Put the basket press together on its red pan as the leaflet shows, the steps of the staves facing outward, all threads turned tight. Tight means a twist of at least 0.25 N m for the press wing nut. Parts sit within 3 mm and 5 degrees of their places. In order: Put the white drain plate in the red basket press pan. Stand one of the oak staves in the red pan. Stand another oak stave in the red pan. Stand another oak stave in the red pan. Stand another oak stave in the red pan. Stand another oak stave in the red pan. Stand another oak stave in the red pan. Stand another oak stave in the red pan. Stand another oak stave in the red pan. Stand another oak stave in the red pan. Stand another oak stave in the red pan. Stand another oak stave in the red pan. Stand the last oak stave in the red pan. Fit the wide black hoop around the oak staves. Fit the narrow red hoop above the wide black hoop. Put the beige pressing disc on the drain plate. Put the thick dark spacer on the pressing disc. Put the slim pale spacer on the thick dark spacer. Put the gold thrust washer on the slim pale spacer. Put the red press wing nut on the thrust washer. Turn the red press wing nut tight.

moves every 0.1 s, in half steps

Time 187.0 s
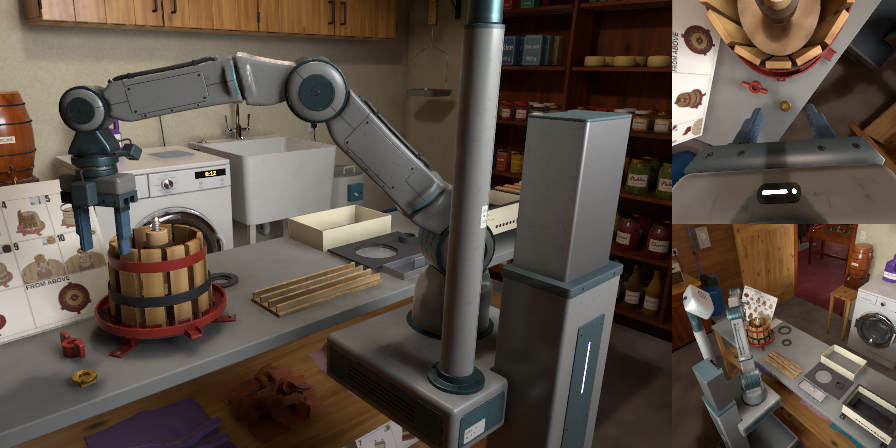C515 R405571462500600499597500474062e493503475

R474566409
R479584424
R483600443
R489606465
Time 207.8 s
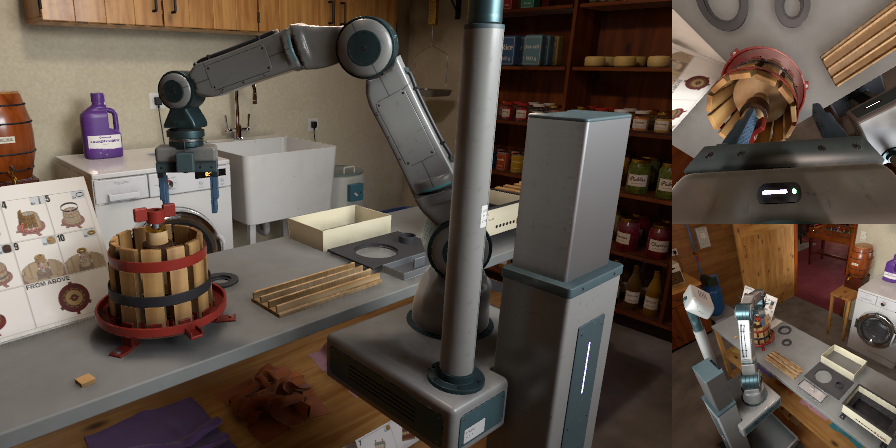C515 R431565508500600499599500514081e517486492

R522500443500462500500
R490500443502460499500
R459500454502460499500
R438502481499460498500
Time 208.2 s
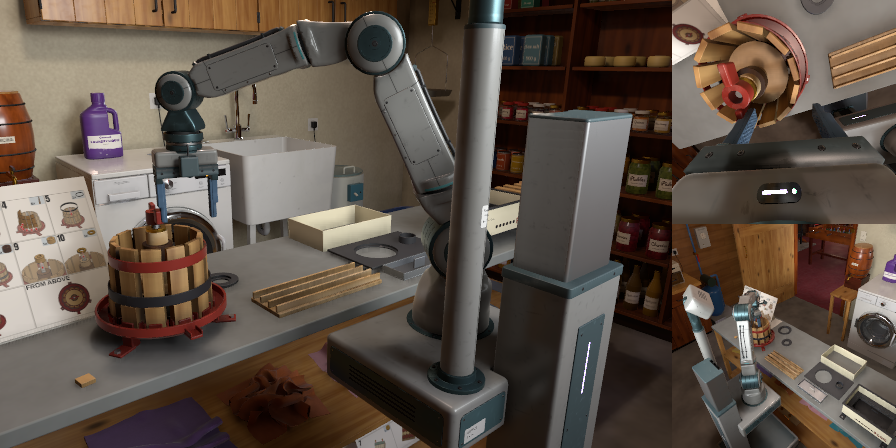C515 R433565497499600500590500543080e517486490

R424504513497460499500
R427502545500462500500
R441502570500462500500
R469502581501462502500
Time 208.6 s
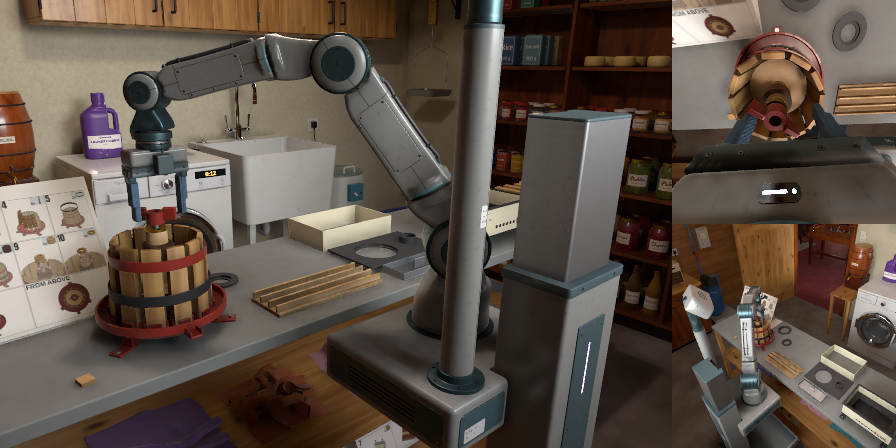C515 R416565504501600499571500571081e503495494

R498502580501462502500
R529500557500460500500
R552500532500460500500
R558500500500462500500
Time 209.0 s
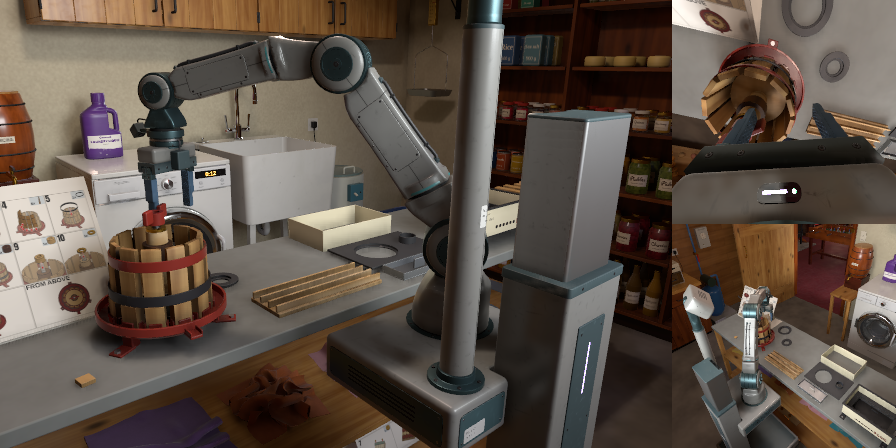C515 R421566516500600499547500588081e506493500

R554500470500462500500
R531500449500460500500
R498500438500460500500
R461502442500462500500
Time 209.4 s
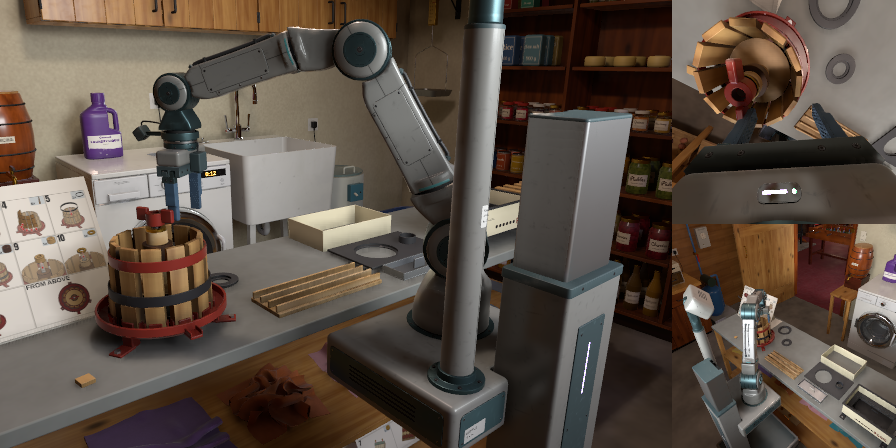C515 R427566507499600500519500598080e513489498

R431502455500460500500
R414502481500460500500
R409502507499462498500
R424502533500462500500
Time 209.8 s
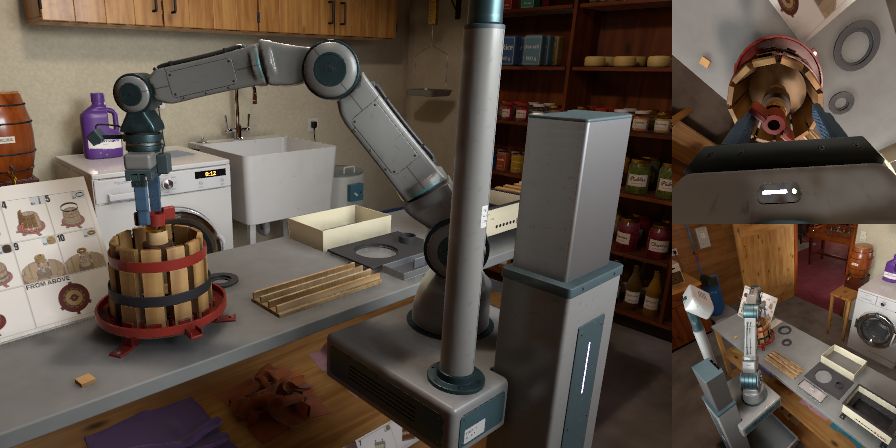C515 R410566502500600500488500599081e498499499

R449502556499462503500
R488500563499462503500
R521500559500462500500
R546500538500460500500
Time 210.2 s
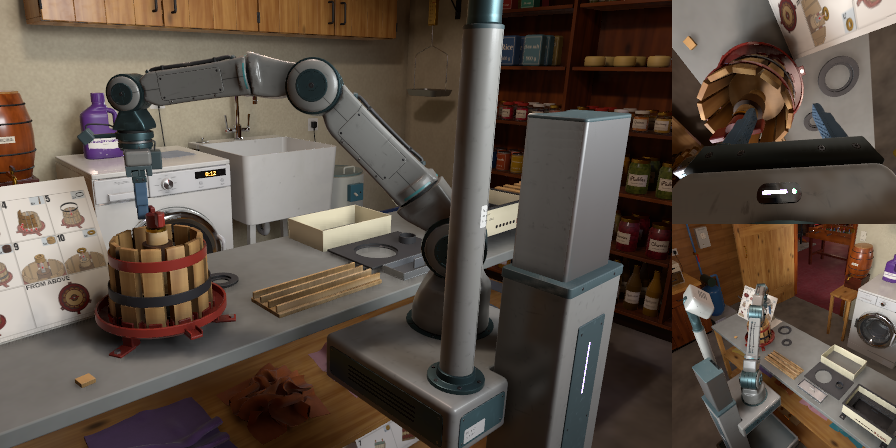C515 R406566514500600499460501592081e494504505

R558500512500460500500
R556500481500462500500
R539500449500462500500
R509502429500460500500
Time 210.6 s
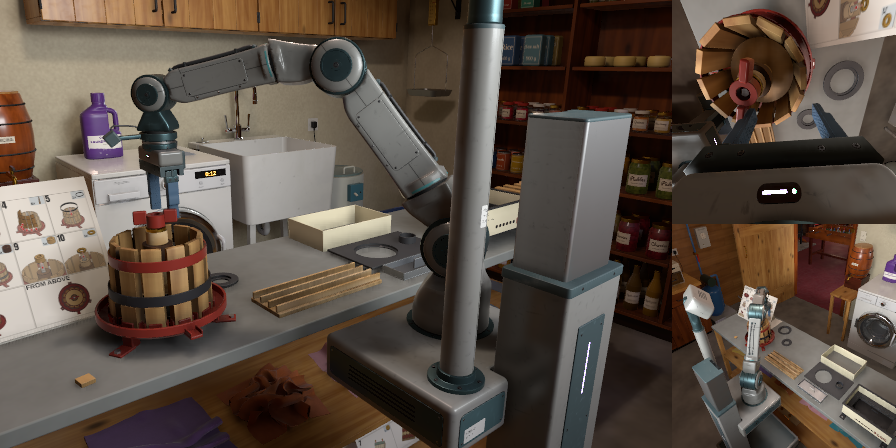C515 R416567513499600499438500578080e504495505

R479502417500460500500
R452502426499460498500
R434502451500462500500
R459504478500480500500
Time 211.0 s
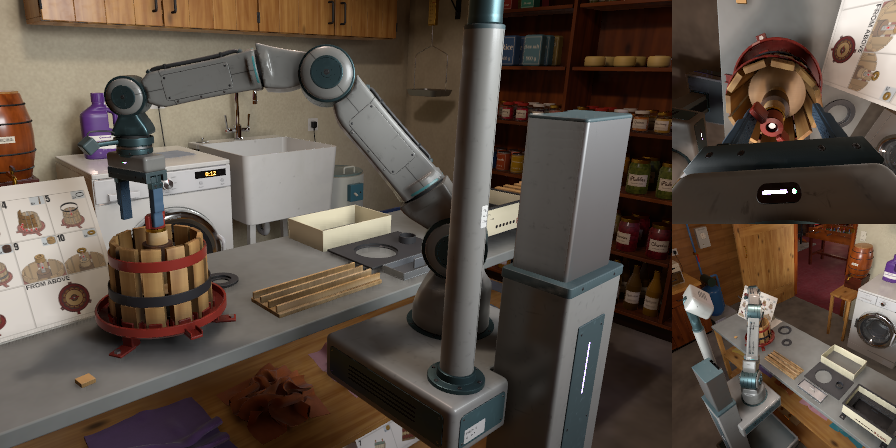C515 R408567497500600499415500553081e496501502

R515504498500506500500
R550502510500528500500e544462492
R554500517500544500500
R535504512500538500500
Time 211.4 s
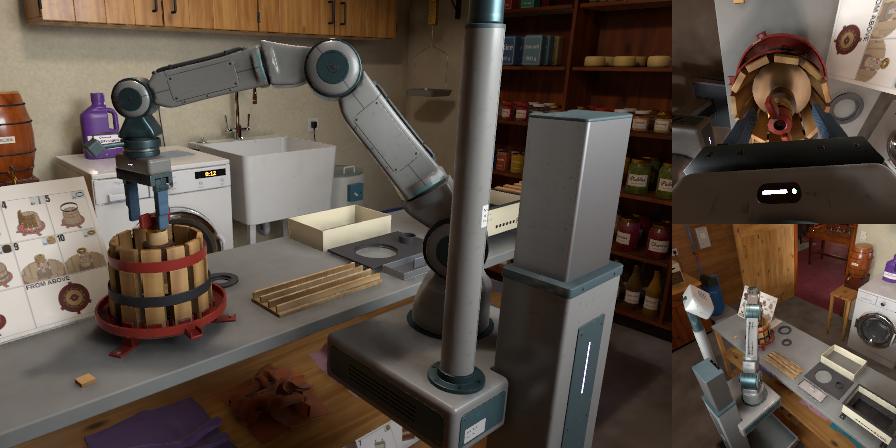C515 R414568497500600500425500566081e502496500

hold
R502500503500504500500
hold
R500498500500500500460
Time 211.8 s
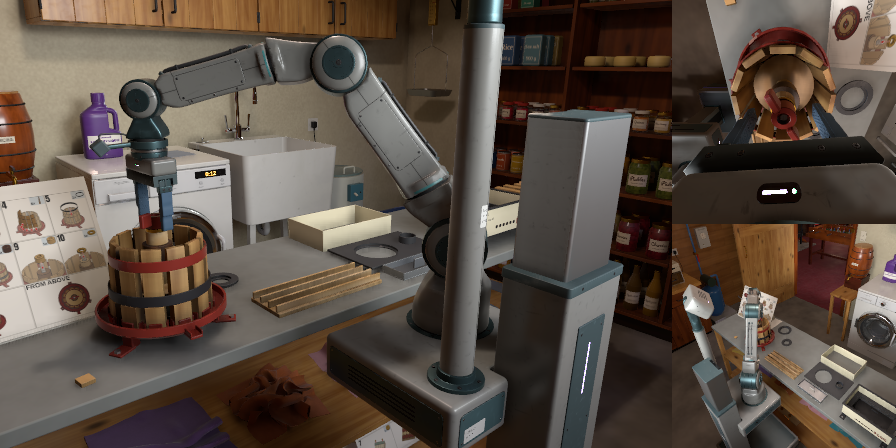C515 R416568498500600500430500572081e503495500

R500498500500500500460
R500500500500500500460
R500500500500500500460
hold
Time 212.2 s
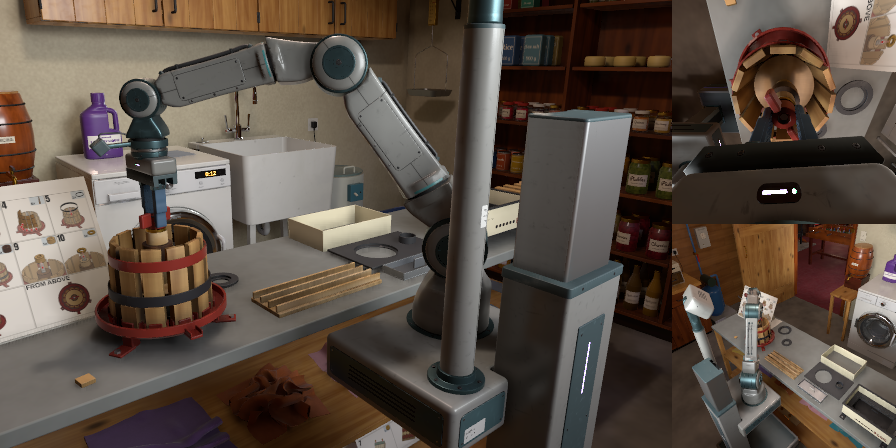C515 R416568498500600500430500572031e503495500

hold
R501500502
R501500502500504500500
R501500502500512500500
R501500502500522500500
R500500500500528500500
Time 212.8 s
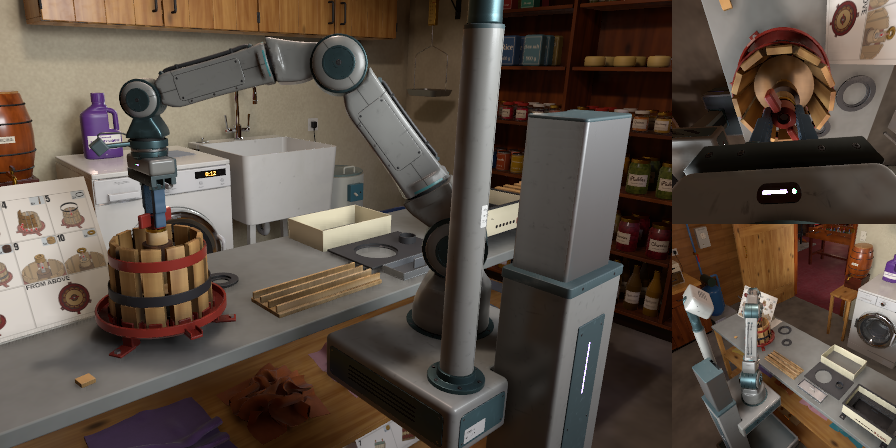C515 R416568498500600499435500576031e503495500

R500500500500530500500
R500500500500530500500
R500500500500532500500
R501500502500532500500
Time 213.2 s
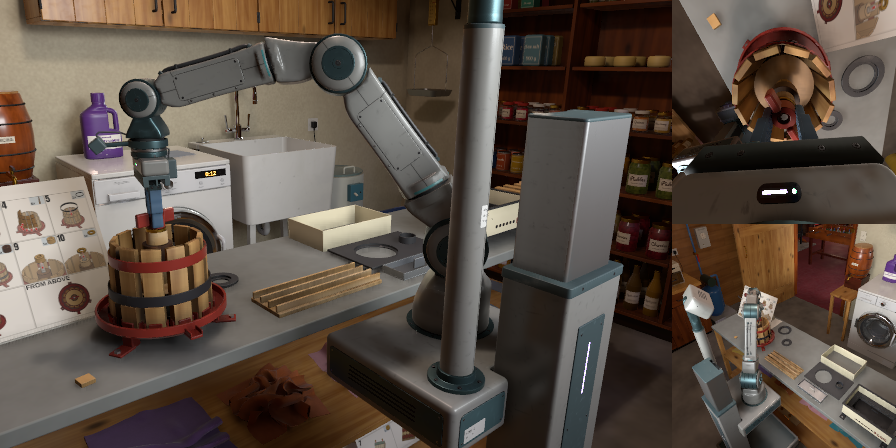C515 R416568498500600499454500589031e503495498

R501500502500528500500
R501500502500524500500
R501500502500516500500
hold
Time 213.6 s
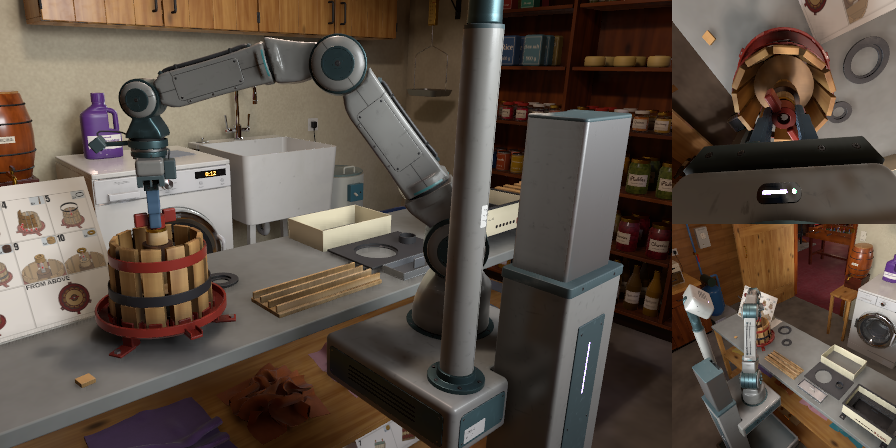C515 R416568498500600499471501596031e503495498

hold
R501500502500504500521
hold
hold
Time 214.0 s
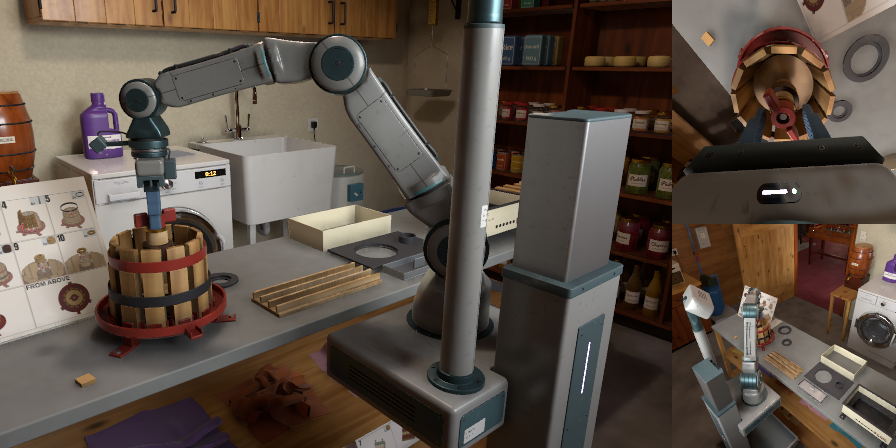C515 R416568499500600499472501596052e503495498

hold
R499498498
R499490498
R502476499
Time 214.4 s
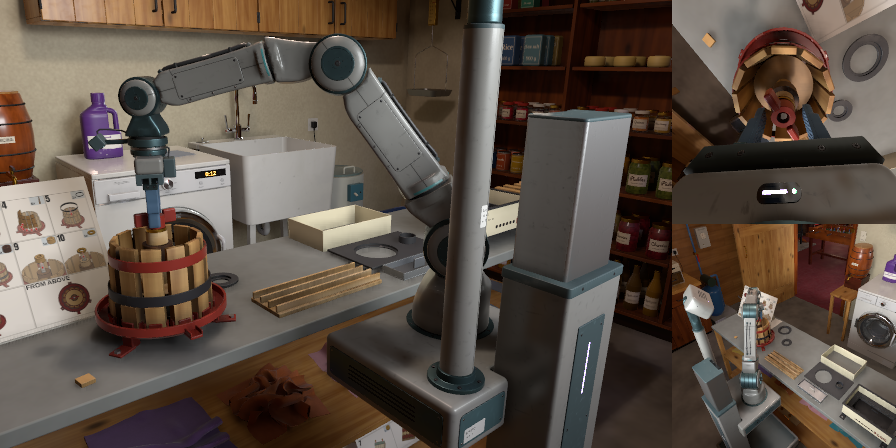C515 R416567498500600499473501596052e503495498

R502454499
R507440491
R522446462
R536460432
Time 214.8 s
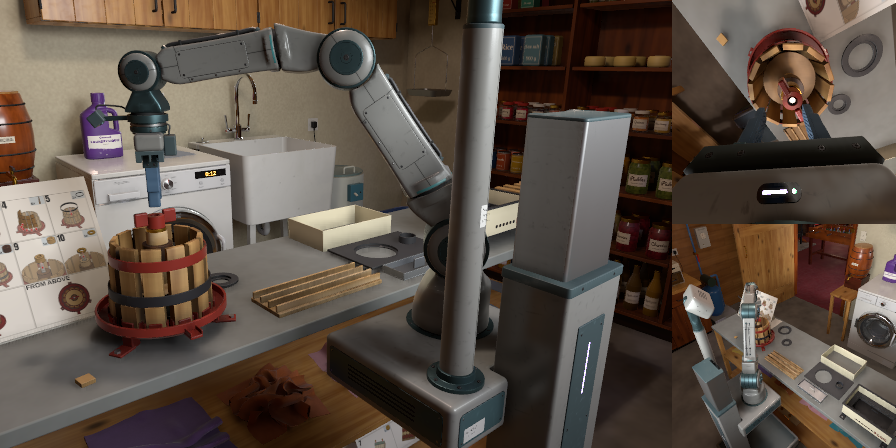C515 R418556495500600499473501596052e506492496

R546478412
R548492409500500500500
R545496415
R539496428
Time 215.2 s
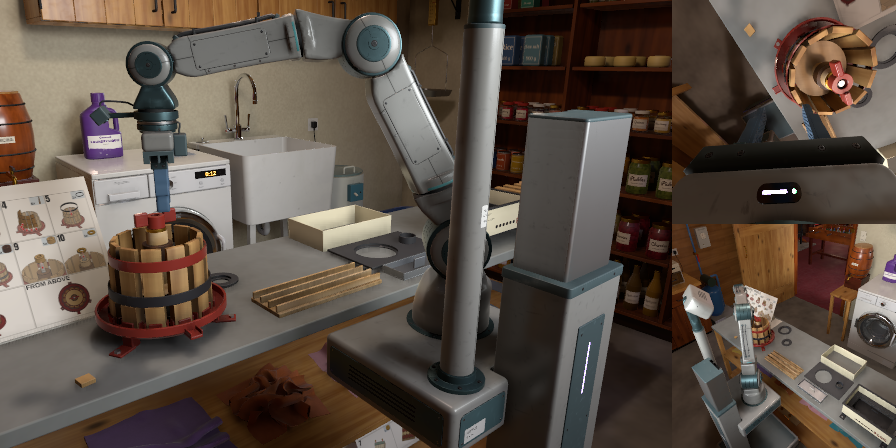C515 R429553474500600500473500596052e515487490

R528498449
R517500467
R509500483
R504500495
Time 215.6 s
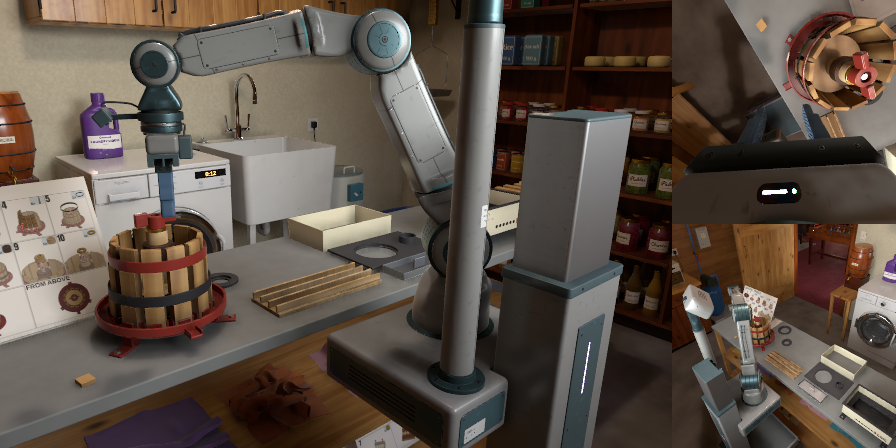C515 R433553467500600500473500596052e518485487

R502500499
hold
hold
hold
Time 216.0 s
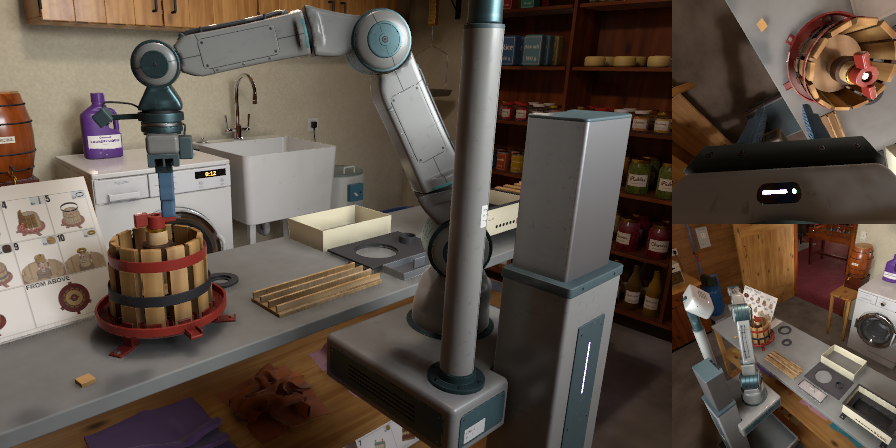C515 R433553467500600500473500596052e518485487

hold
hold
hold
hold
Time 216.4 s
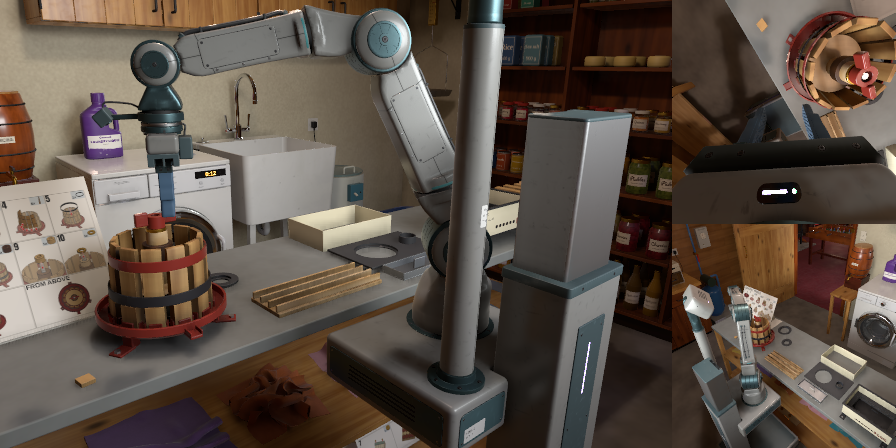C515 R433553467500600500473500596052e518485487

done
